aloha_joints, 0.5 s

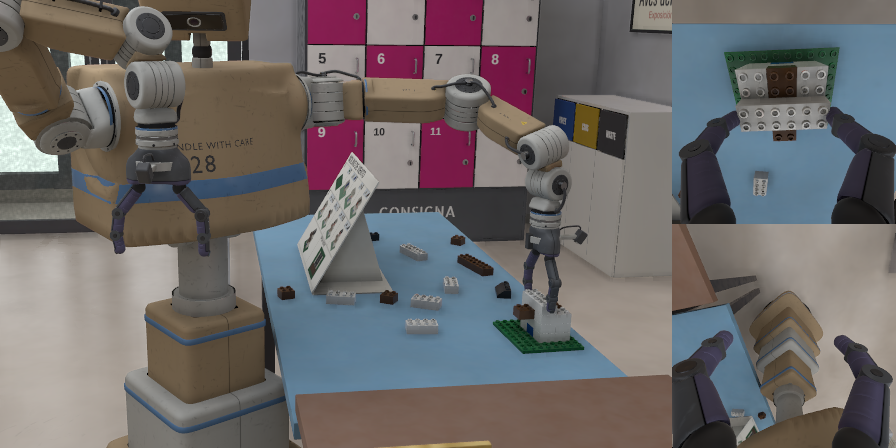R joints 139 35 -115 127 -70 32 -47, 309 -242 295, 0 0 -100, -69 -73 0, 110, tips 0 -63 146, 0 63 146. L joints 97 53 -123 62 -66 16 -107, 415 530 85, 1 0 -100, 88 -47 1, 88, tips 0 52 146, 0 -53 146. Torso joints 482. Base. Camera 1383 -779 629, -75 61 -24, 63 78 1
[1.690, 0.926, -2.140, 1.074, -1.145, 0.280, -1.864, 0.70, 0.000, 0.052, 0.146, 0.000, -0.053, 0.146, 2.421, 0.611, -2.009, 2.221, -1.220, 0.562, -0.823, 0.87, 0.000, -0.063, 0.146, 0.000, 0.063, 0.146, 0.482, 0.000, 0.000, 0.000]

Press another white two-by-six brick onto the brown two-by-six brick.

[1.681, 0.924, -2.140, 1.074, -1.143, 0.281, -1.863, 0.58, 0.000, 0.013, 0.139, 0.000, 0.005, 0.131, 2.423, 0.610, -2.009, 2.218, -1.221, 0.565, -0.825, 0.87, 0.000, -0.063, 0.146, 0.000, 0.063, 0.146, 0.482, 0.000, 0.000, 0.000]
